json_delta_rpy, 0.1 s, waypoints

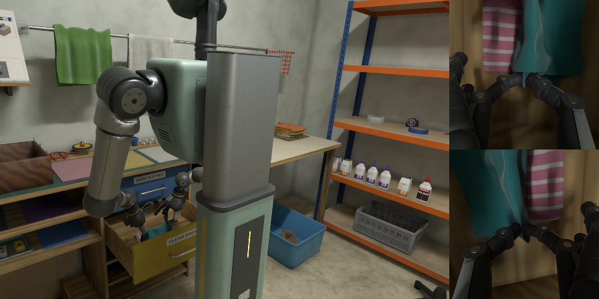R 478 -135 504, 19 24 -95, 98 0 19, 0, tips 0 -12 144, 23 77 145, 0 6 144, -23 78 145. L 472 -2 498, 18 -39 -90, -98 -1 -19, 1, tips 0 11 144, 23 -78 145, 0 -8 145, -23 -78 145. Base. Camera -658 552 1286, 71 -64 -29, -66 -75 6

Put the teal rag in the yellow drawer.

{"right": {"position": {"x": 9.2, "y": 0.4, "z": -9.5}, "rotation": {"roll": 0.0, "pitch": -1.2, "yaw": -0.2}, "thumb": {"thumb_x": 0.0, "thumb_y": 6.6, "thumb_z": -2.5}, "index": {"index_x": 0.0, "index_y": -0.8, "index_z": 0.2}, "middle": {"middle_x": 0.0, "middle_y": -5.9, "middle_z": -2.3}, "ring": {"ring_x": 0.0, "ring_y": -1.0, "ring_z": 0.0}}, "left": {"position": {"x": 9.6, "y": 0.5, "z": -9.4}, "rotation": {"roll": 0.0, "pitch": -1.3, "yaw": 0.0}, "grip": 0.00, "thumb": {"thumb_x": 0.0, "thumb_y": -5.1, "thumb_z": -2.1}, "index": {"index_x": 0.0, "index_y": 0.1, "index_z": 0.1}, "middle": {"middle_x": 0.0, "middle_y": 6.9, "middle_z": -3.0}, "ring": {"ring_x": 0.0, "ring_y": -0.1, "ring_z": -0.1}}, "base": {"forward": -0.2, "left": 0.3, "turn_left": 0.0}}
